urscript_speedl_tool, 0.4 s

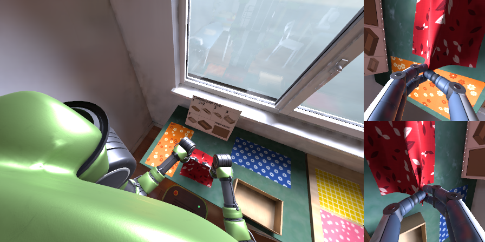R 218 862 207, 18 91 38, 39 -42 82, 0, tips 0 -6 144, 12 5 146, -12 5 146. L 41 863 292, 18 91 38, -39 42 -82, 0, tips 0 8 145, 12 -1 146, -12 1 146. Base. Camera 1010, 0 83 56, 100 0 0

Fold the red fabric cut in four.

speedl(in_tool([-0.010, 0.089, -0.109, -0.34, 0.00, 0.01]), a=5) # right
rq_move(255) # right
set_thumb([0.000, 0.000, 0.000]) # right
set_index([0.000, 0.000, 0.000]) # right
set_middle([0.000, 0.000, 0.000]) # right
speedl(in_tool([0.010, -0.091, -0.106, 0.33, 0.01, 0.01]), a=5) # left
rq_move(255) # left
set_thumb([0.000, 0.000, 0.000]) # left
set_index([0.000, 0.000, 0.000]) # left
set_middle([0.000, 0.000, 0.000]) # left
set_base([0.000, 0.000, 0.000])
